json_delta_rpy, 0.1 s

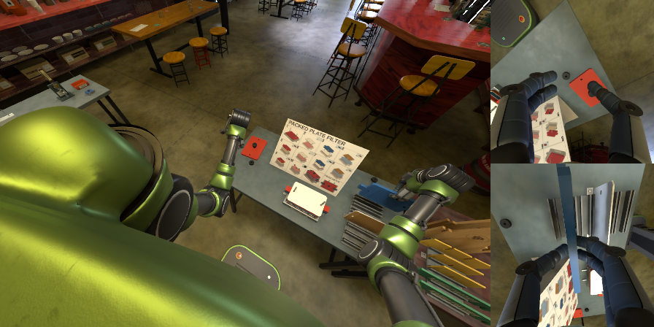R 690 -382 234, -8 0 -100, -100 0 8, 5, tips 0 -12 144, 12 10 147, -12 11 146. L 573 385 233, 0 0 -100, 64 77 0, 46, tips 0 32 146, 12 -31 147, -12 -31 147. Base. Camera 95 36 920, 46 29 -84, 53 -85 0

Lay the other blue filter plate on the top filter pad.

{"right": {"position": {"x": -6.5, "y": 11.0, "z": 9.2}, "rotation": {"roll": -4.4, "pitch": -2.9, "yaw": 3.2}, "grip": 0.00}}
